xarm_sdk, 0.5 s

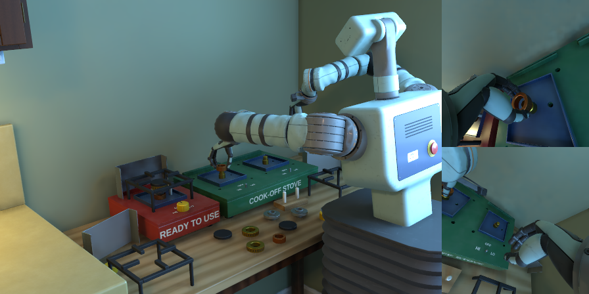R 471 -101 271, 0 0 -100, 94 -34 0, 16, tips 12 25 104, 20 54 105, 5 53 105. L 645 113 131, 3 2 -100, -86 -51 -4, 33, tips 13 -15 104, 21 -61 106, 6 -61 105. Base. Camera -732 1233 724, 74 -61 -28, -64 -77 -4
right.set_servo_cartesian([471.0, -101.2, 270.5, 179.8, 0.2, 70.1])
right.set_gripper_position(171)
right.move_thumb(12.4, 24.7, 104.5)
right.move_index(20.2, 53.8, 105.3)
right.move_middle(5.3, 53.4, 105.2)
left.set_servo_cartesian([645.0, 113.1, 131.0, -178.0, 0.0, -59.5])
left.set_gripper_position(345)
left.move_thumb(13.0, -15.4, 104.4)
left.move_index(20.6, -60.7, 105.5)
left.move_middle(5.5, -60.8, 105.0)
base.move(0.0, 0.0, 0.0)

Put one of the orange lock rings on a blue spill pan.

right.set_servo_cartesian([471.0, -101.3, 270.5, 179.8, 0.2, 70.1])
right.set_gripper_position(170)
right.move_thumb(12.5, 24.2, 104.7)
right.move_index(20.2, 54.1, 105.5)
right.move_middle(5.2, 53.0, 105.4)
left.set_servo_cartesian([645.1, 112.9, 107.7, -177.9, 0.1, -59.7])
left.set_gripper_position(193)
left.move_thumb(14.8, -35.2, 99.5)
left.move_index(19.0, -50.3, 102.8)
left.move_middle(5.2, -50.5, 101.9)
base.move(0.0, -0.1, 0.0)
